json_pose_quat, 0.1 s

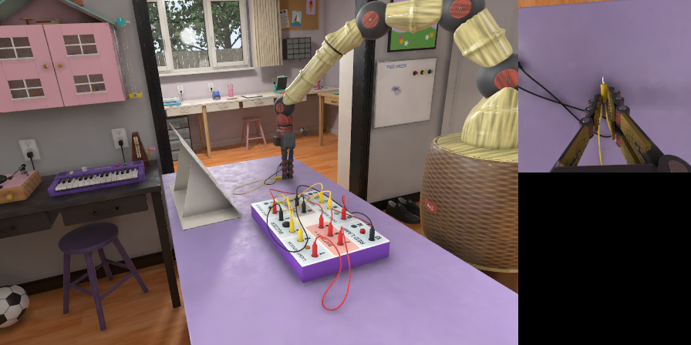R 586 -390 26, 1 0 -100, -21 98 -1, 11. Base. Camera 799 846 490, -8 -94 -34, -99 10 -6
{"arm": {"position": [0.586, -0.390, 0.026], "rotation": [0.004, -0.107, 0.994, -0.003], "gripper": 0.011}, "base": [0.000, 0.000, 0.000]}

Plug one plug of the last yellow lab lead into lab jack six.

{"arm": {"position": [0.593, -0.380, 0.063], "rotation": [0.003, -0.059, 0.998, -0.002], "gripper": 0.010}}
